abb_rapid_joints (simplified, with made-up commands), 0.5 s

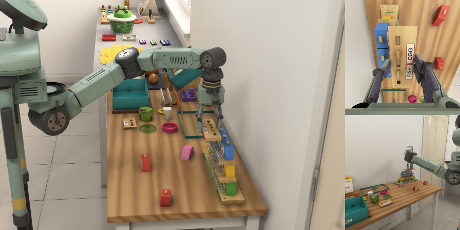R joints -27 112 82 77 69 102 43, 769 -149 211, 0 0 -100, -99 13 0, 55. Torso joints 592. Base. Camera 218 -1609 926, 25 88 -40, 96 -26 3
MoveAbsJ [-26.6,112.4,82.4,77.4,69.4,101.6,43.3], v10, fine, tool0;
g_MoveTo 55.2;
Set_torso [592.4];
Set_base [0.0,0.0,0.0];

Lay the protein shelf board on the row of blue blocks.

MoveAbsJ [-20.6,111.2,85.3,66.1,72.2,102.4,49.8], v100, fine, tool0;
g_MoveTo 45.9;
Set_base [0.1,0.1,0.0];
